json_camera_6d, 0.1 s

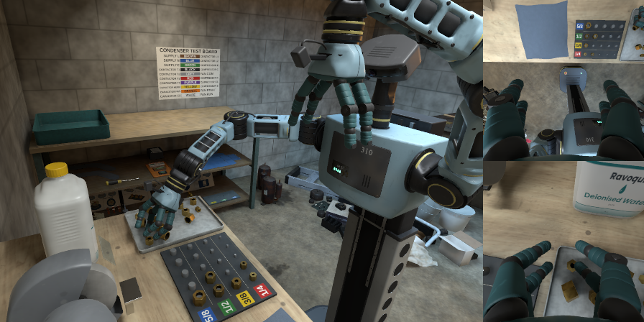R -269 197 831, -51 85 -12, -67 -31 68, 34, tips 19 -25 131, 19 25 131, -19 25 131, -19 -25 131. L 145 -57 494, -5 92 38, -52 -35 78, 112, tips 19 66 131, 19 -66 131, -19 -66 131, -19 66 131. Base. Camera 581, 5 -92 -38
{"right": {"position": [-0.269, 0.197, 0.831], "rotation": [-0.543, -0.421, -0.726, -0.669, -0.305, 0.677], "gripper": 0.034, "thumb": [0.019, -0.025, 0.131], "index": [0.019, 0.025, 0.131], "middle": [-0.019, 0.025, 0.131], "ring": [-0.019, -0.025, 0.131]}, "left": {"position": [0.145, -0.057, 0.494], "rotation": [-0.856, 0.160, -0.492, -0.515, -0.352, 0.781], "gripper": 0.112, "thumb": [0.019, 0.066, 0.131], "index": [0.019, -0.066, 0.131], "middle": [-0.019, -0.066, 0.131], "ring": [-0.019, 0.066, 0.131]}, "base": [0.000, 0.000, 0.000]}

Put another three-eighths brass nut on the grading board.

{"right": {"position": [-0.284, 0.205, 0.847], "rotation": [-0.553, -0.430, -0.713, -0.644, -0.322, 0.694], "gripper": 0.034, "thumb": [0.019, -0.025, 0.131], "index": [0.019, 0.025, 0.131], "middle": [-0.019, 0.025, 0.131], "ring": [-0.019, -0.025, 0.131]}, "left": {"position": [0.145, -0.058, 0.493], "rotation": [-0.855, 0.161, -0.492, -0.516, -0.352, 0.781], "gripper": 0.112, "thumb": [0.019, 0.066, 0.131], "index": [0.019, -0.066, 0.131], "middle": [-0.019, -0.066, 0.131], "ring": [-0.019, 0.066, 0.131]}, "base": [0.000, 0.000, 0.000]}
